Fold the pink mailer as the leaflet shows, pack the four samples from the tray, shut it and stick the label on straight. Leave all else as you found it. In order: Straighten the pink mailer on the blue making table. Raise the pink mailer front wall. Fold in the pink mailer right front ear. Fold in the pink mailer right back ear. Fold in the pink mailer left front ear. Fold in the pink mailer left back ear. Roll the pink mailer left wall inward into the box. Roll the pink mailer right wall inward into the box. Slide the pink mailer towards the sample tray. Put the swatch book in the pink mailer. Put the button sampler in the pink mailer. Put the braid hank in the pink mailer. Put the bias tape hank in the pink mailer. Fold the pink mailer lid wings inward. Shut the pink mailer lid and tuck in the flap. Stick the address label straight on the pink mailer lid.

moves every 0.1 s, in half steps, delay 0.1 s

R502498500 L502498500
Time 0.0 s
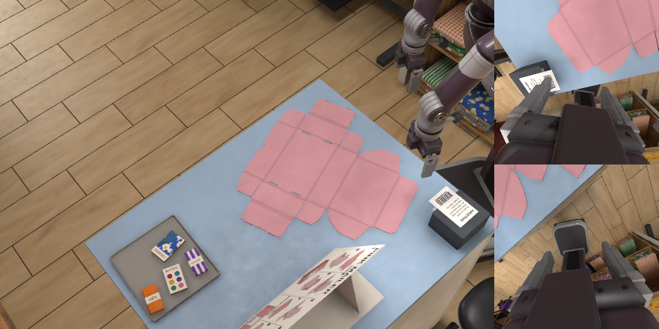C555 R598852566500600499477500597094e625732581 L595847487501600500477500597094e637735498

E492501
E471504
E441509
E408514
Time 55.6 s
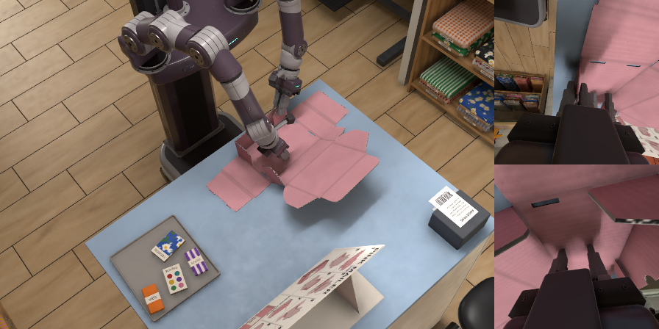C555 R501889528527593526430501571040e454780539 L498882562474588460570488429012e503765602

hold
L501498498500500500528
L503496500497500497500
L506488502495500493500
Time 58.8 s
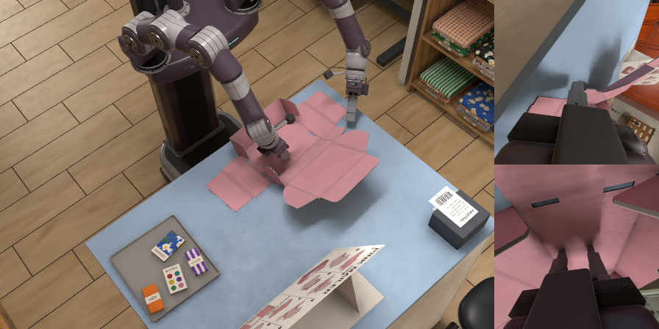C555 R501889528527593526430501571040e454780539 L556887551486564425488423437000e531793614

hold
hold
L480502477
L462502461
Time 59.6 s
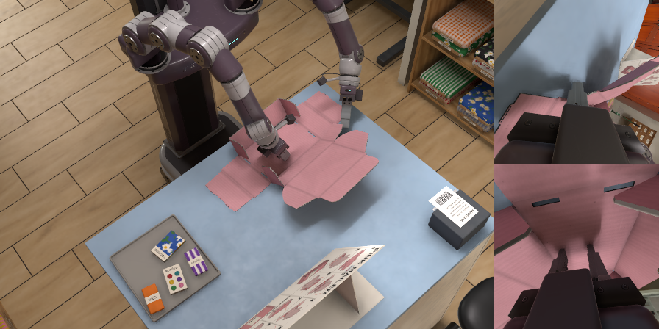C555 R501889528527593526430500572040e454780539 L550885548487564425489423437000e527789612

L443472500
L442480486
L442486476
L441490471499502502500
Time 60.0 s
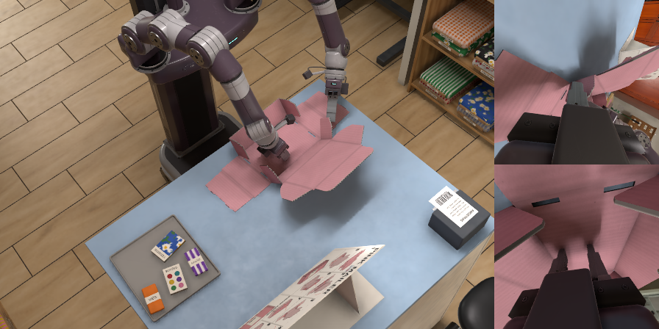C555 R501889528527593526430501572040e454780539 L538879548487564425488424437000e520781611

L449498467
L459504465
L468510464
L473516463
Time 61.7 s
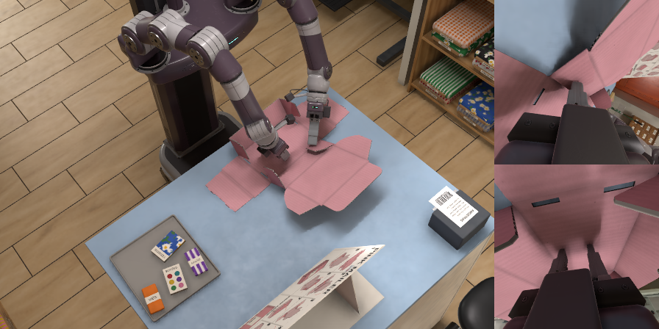C555 R501889528527593526430500572040e454780539 L525884532486564424488423437000e512786601

L549460563
L552462563
L546462560
L527474540
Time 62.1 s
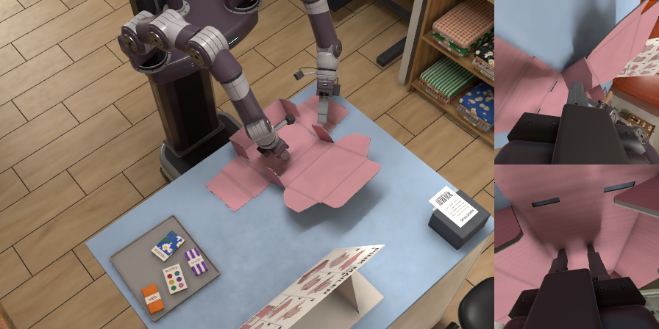C555 R501889528527593526430501572040e454780539 L534875546486564424488423437000e516777612

hold
hold
hold
R496490502 L499492494514482508540
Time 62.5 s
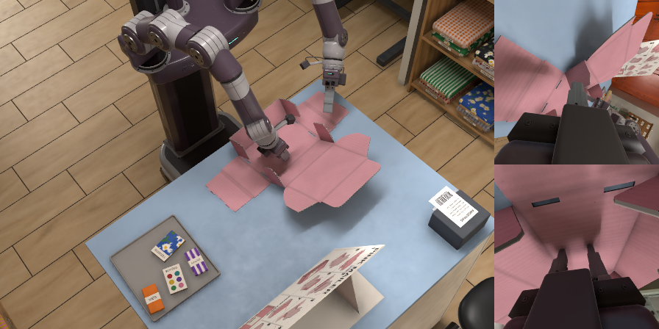C555 R501889528527593526430501572040e454780539 L537871551486564424488423437000e518774615

R496464502500496500530 L496486489529464518540
R490440497493478499500 L492482488534458522540
R481432495487456500500 L490480490534456522540
R481432492483446502500 L491482492534456522540
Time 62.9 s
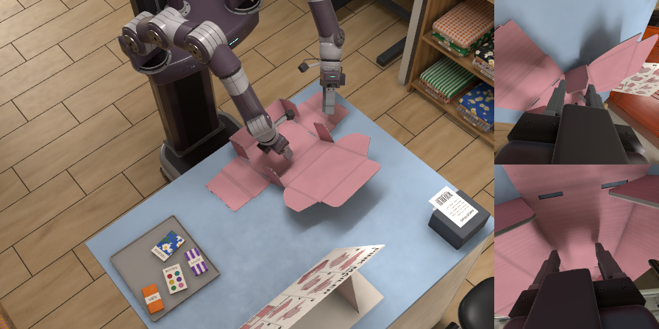C555 R500882528525593526425502567070e453775541 L537869549493575434511435425040e513767612

R481434492483444502500 L492484491531456522524
R482438491483446502500 L490486490531458522500
R480442489483448502500 L489486488529460521500
R476462486483448502500 L489488488529464518500
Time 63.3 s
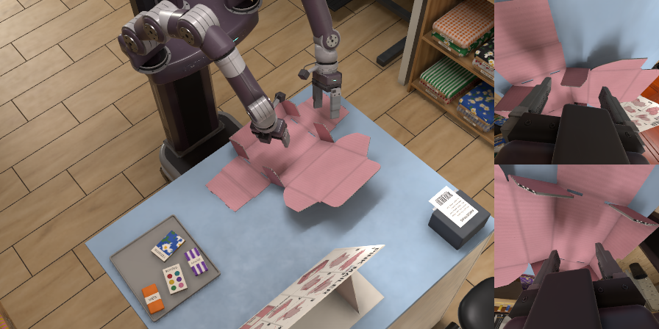C555 R497868526515597521405508531070e449765545 L535866547498588453546459421094e510758605

R470484483484446500500 L488492486532466515500
R469494481484446500500 L493508477537474509500
R469496478483446502500 L498524468540486499500
R469496478483446502500 L502522476528494494500
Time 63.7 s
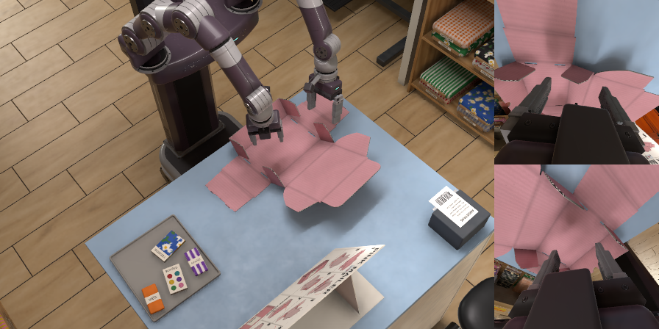C555 R491863522509599513401510490070e446760547 L533865543497597475567484428094e508759597

R468498479483446502500 L502508491511496496500
R469496481482446501500
R469496481482446501500
R476516486484456500500 L499498502
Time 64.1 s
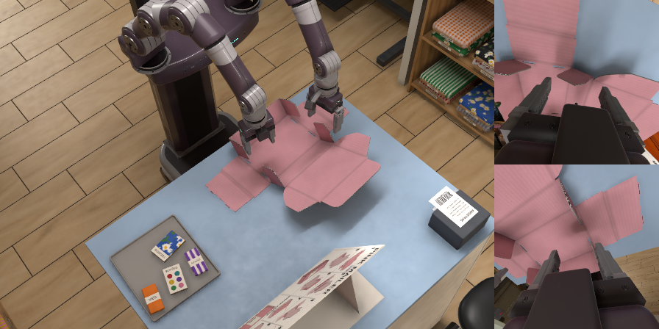C555 R484863517505600502414506450070e444758548 L534868540500599488569492428094e507764591

R485544490490472502500
R491568495496486502500
R496580499
R497580503
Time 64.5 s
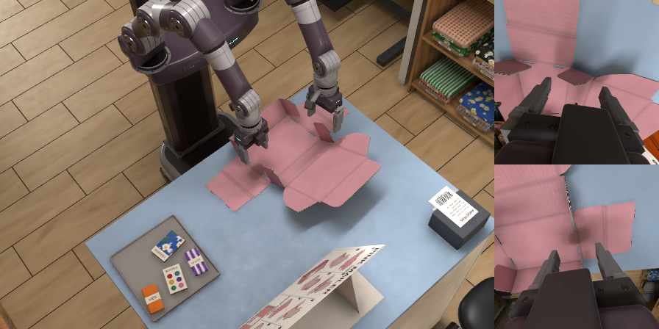C555 R481872514504600496428500430070e445761546 L534868540500599488569492428094e507765591

R499574504
R497556503
R499532502
R499520502
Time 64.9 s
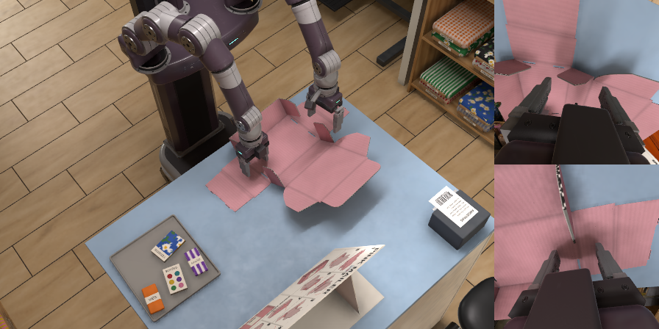C555 R481888514504600496428500430070e450772541 L534868540500599488569491428094e507764591

R499518502
R499512502
hold
hold
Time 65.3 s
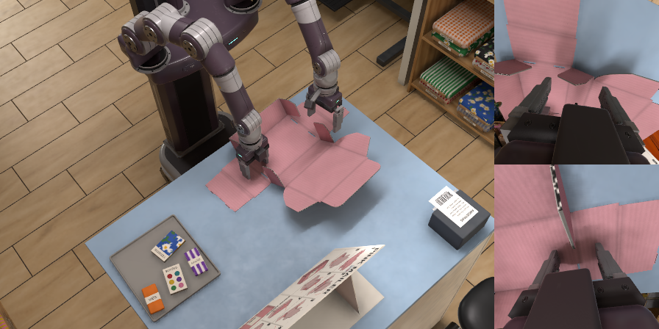C555 R481890514505600496428500430070e451774541 L533868540500599488569491428094e507764591

hold
hold
L499498502
L500498503
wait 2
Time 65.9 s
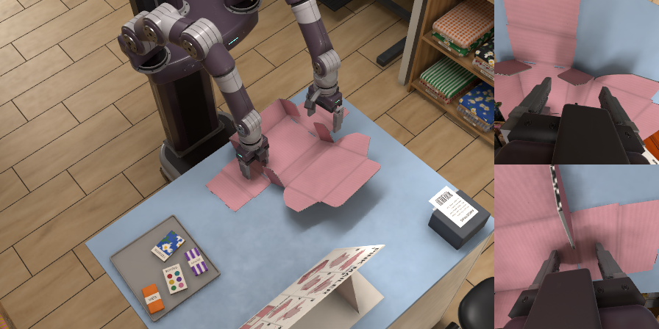C555 R481890514505600496428500430070e451774541 L534868540500599488569491428094e507765591

L499534502505500504500
L496562505509500508500
L485542516511500509500
L473504527510500510500
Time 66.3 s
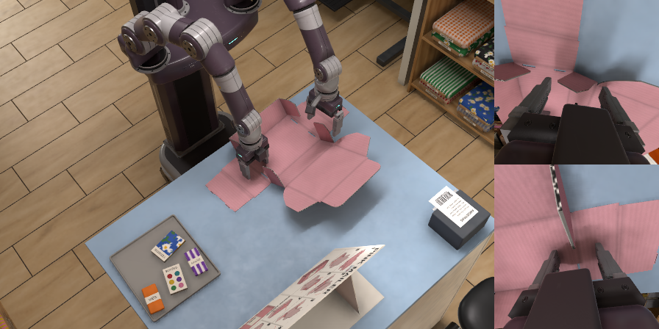C555 R481890514505600496428500430070e451774541 L533875540497600492569496428094e509770588

L467484535510500510500
L468482533511500512500
L469488532514500514500
L471492530514500514500
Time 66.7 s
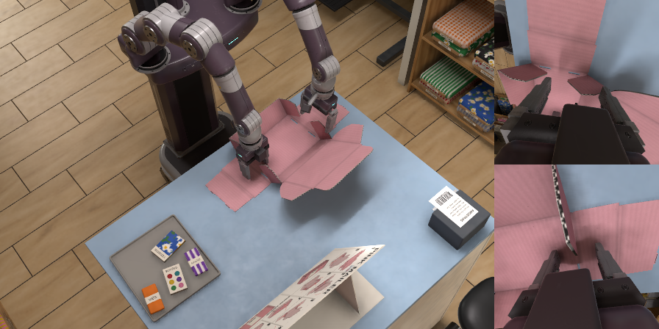C555 R481890514505600496428500430070e451774541 L527874547489599499569507428094e508768589

L471500530513500513500
L473504527512500510500
L477506525512500510500
L480506522510500510500
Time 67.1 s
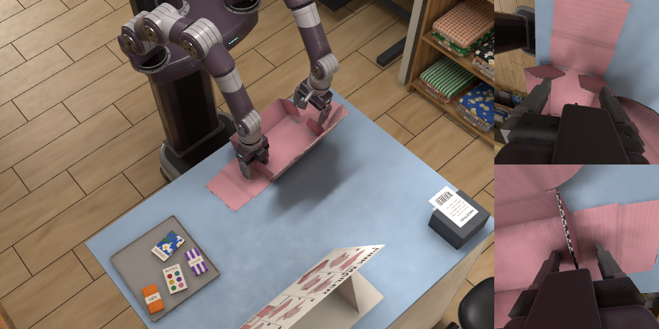C555 R481890514505600496428500430070e451774541 L521872552481598507568518429094e507766590

L481508521507500508500
L483508517
L487506513503500500500
L488508511500500497500
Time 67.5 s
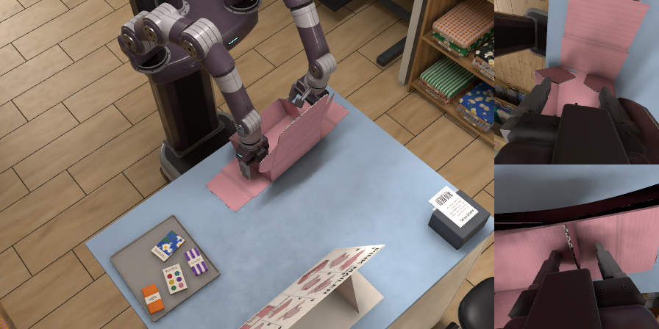C555 R481890514505600496428500430070e451774540 L518873556478597510568523430094e507766590

L491512511493500492500
L494512508490502490500
L497512503492502494500
L503510497497500497491
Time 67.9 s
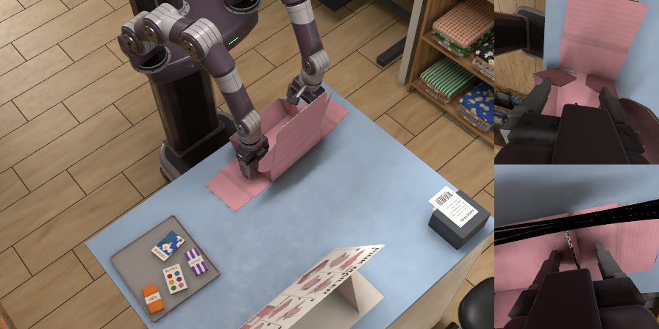C555 R481890514505600496428500430070e451774541 L517874557485599504569514429094e505762592

L507514495498500496500
L509514492495500493490
L509516492491500492500
L509516492489500491489
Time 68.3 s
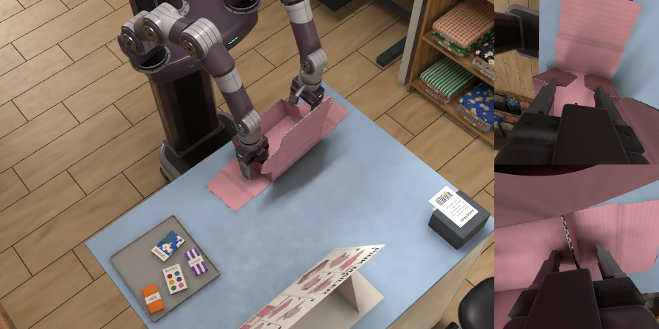C555 R481890514505600496428500430070e451775540 L518874556488599501569509428074e505762592

L508518493492500491500
L505516494495500493492
L504516495498500496500
hold
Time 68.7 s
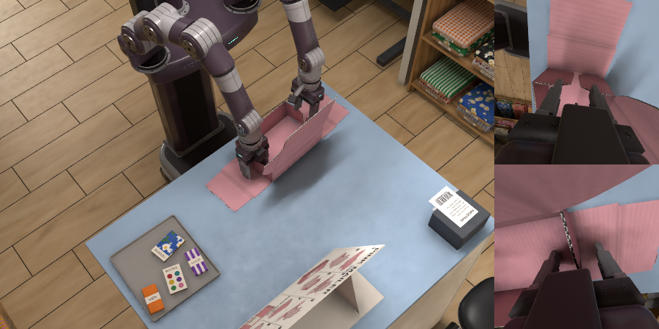C555 R481890514505600495428500430070e451775540 L520875554493600495569501428053e504762593

hold
L500516500503500503500
L499518502505500504491
hold
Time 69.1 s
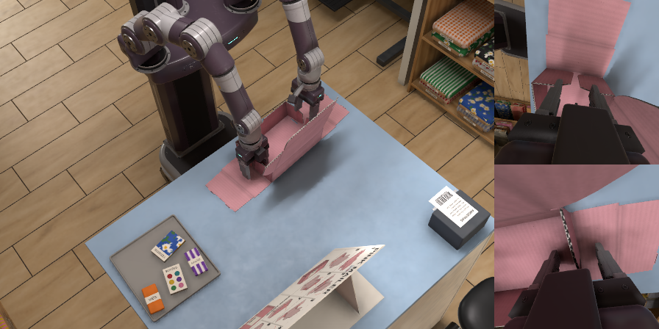C555 R481890514505600495428500430070e451775540 L520875554494600494569500428053e504762593

hold
hold
L501516498498500499500
L501516498495500496495
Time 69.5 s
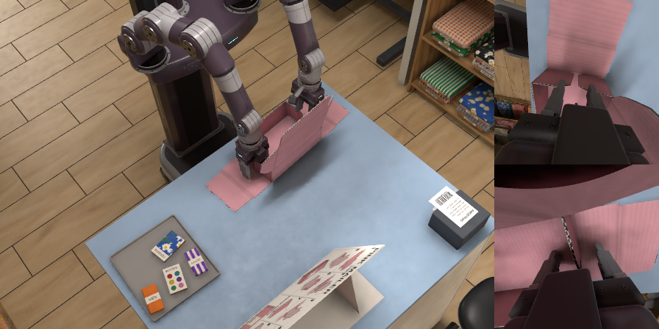C555 R481890514505600495428500430070e451775540 L520876554493600495569501428043e504762592

hold
L500514500
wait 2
R499504502
R499500502
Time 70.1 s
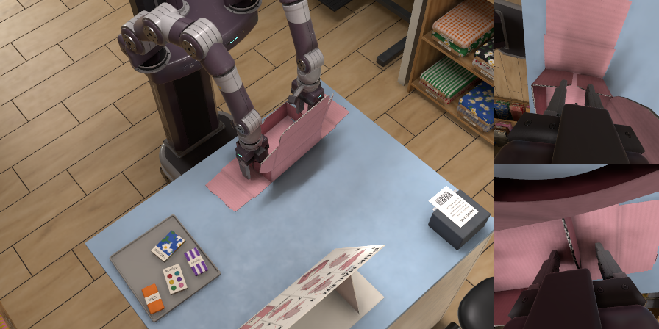C555 R481890514505600496428500430070e451775540 L520876554495600493569498428037e504762592

hold
hold
R499500502
R499500502500500500460
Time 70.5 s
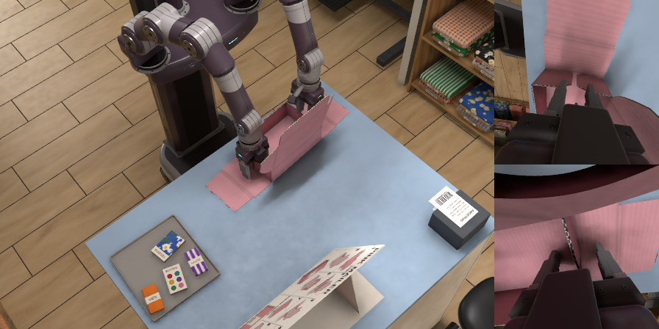C555 R481890514505600495428500431070e451774541 L520876554495600493569498428037e504762593

R499500502500500500460
R500500500498500499460
R500500500498500499470
hold
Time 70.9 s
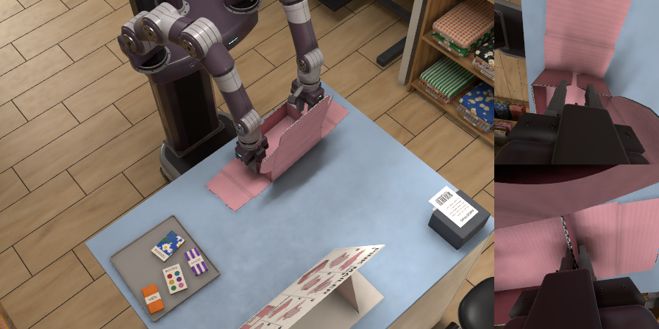C555 R480890514505600495428500431007e451774541 L520876554495600493569498428037e504762593

hold
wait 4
L499484502
L500456503501502498463
L507448508497514495500
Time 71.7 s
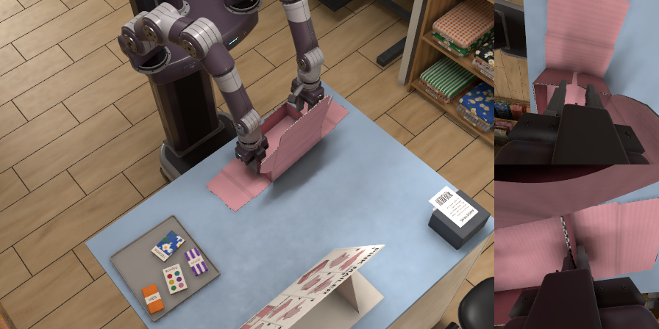C555 R480890514505600495428500431006e451774541 L520874554495600493569499428035e504761593

L513460516492530491500
L524478524487548487500
L532490531484562482500
L533496532482566481500
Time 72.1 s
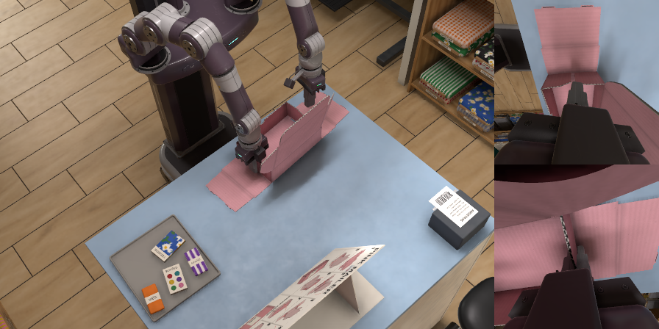C555 R480890514505600495428500431006e451774541 L524867558500599486546488412000e502754600

L533498532481568479500
L531498532482566481500
L527496530485560480500
L527496530483562479500
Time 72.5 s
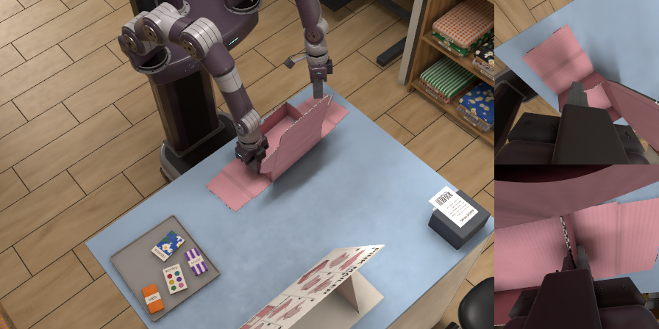C555 R480890514505600495428500431006e451774541 L531866564503596471497471404000e505751608

Re503502497 L528496533482566481500e512518548
R500492500 L528498533481568479500
R500480500 L528498533481568479500
R500468500 L537510543478548485500
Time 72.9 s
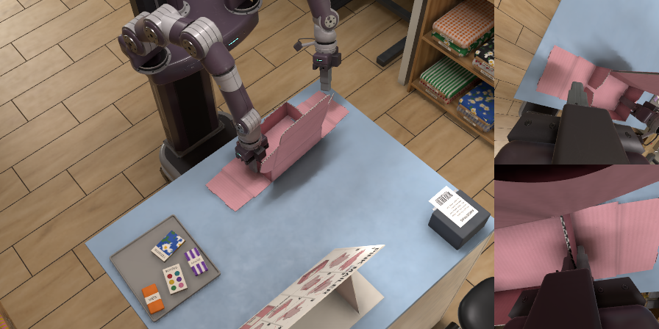C555 R481889514505600495428500431006e451773541 L538866571499590457448463423000e507755619

R499458502500500500500 L550528556475522496500
R499458502 L561542562473502504500
R500462500 L564546564472494506500
R500476500 L545532546479494504500
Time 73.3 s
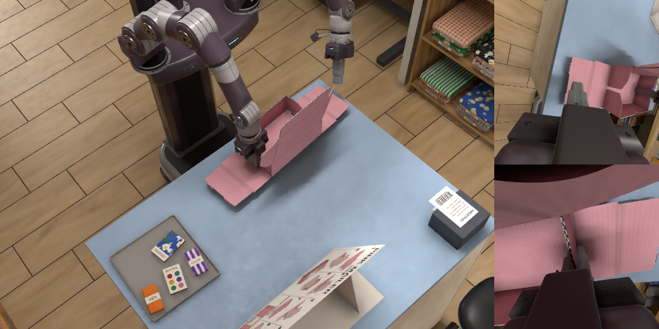C555 R481881514505600495428500430006e448768543 L549872582494580441438450440000e517765629

R499490502 L518514519
L500502503
hold
hold
